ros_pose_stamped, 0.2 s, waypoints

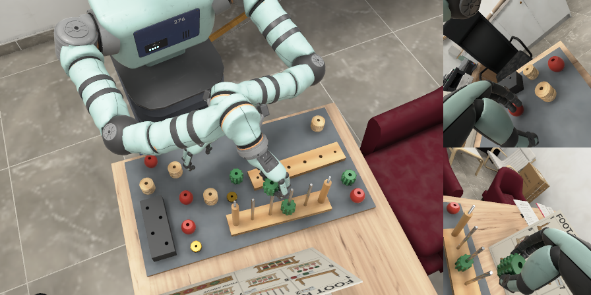R 650 39 211, 0 -1 -100, 95 30 0, 30, tips 13 18 104, 18 60 105, 3 62 105. L 451 -64 98, 0 0 -100, -26 97 0, 46, tips 13 -10 105, 18 -68 105, 3 -69 105. Camera 990 -202 1077, -47 18 -86, 43 90 -5
right_pose: {position: {x: 0.6499, y: 0.0386, z: 0.2112}, orientation: {x: 0.593, y: 0.805, z: -0.001, w: 0.004}}
right_gripper: {position: 0.0301}
right_thumb: {thumb_x: 0.0128, thumb_y: 0.0182, thumb_z: 0.1045}
right_index: {index_x: 0.0179, index_y: 0.0604, index_z: 0.1053}
right_middle: {middle_x: 0.0031, middle_y: 0.0616, middle_z: 0.1053}
left_pose: {position: {x: 0.4505, y: -0.0644, z: 0.0977}, orientation: {x: -0.129, y: 0.992, z: 0.001, w: 0.002}}
left_gripper: {position: 0.0456}
left_thumb: {thumb_x: 0.0128, thumb_y: -0.0101, thumb_z: 0.1047}
left_index: {index_x: 0.0179, index_y: -0.0681, index_z: 0.1050}
left_middle: {middle_x: 0.0032, middle_y: -0.0685, middle_z: 0.1054}

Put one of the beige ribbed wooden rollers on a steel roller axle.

right_pose: {position: {x: 0.6499, y: 0.0427, z: 0.2101}, orientation: {x: 0.585, y: 0.811, z: 0.003, w: 0.001}}
right_gripper: {position: 0.0153}
right_thumb: {thumb_x: 0.0127, thumb_y: 0.0273, thumb_z: 0.1024}
right_index: {index_x: 0.0168, index_y: 0.0553, index_z: 0.1044}
right_middle: {middle_x: 0.0041, middle_y: 0.0557, middle_z: 0.1043}
left_pose: {position: {x: 0.4152, y: -0.1252, z: 0.0733}, orientation: {x: -0.077, y: 0.997, z: 0.000, w: -0.001}}
left_gripper: {position: 0.0454}
left_thumb: {thumb_x: 0.0121, thumb_y: -0.0101, thumb_z: 0.1047}
left_index: {index_x: 0.0179, index_y: -0.0688, index_z: 0.1050}
left_middle: {middle_x: 0.0033, middle_y: -0.0686, middle_z: 0.1054}
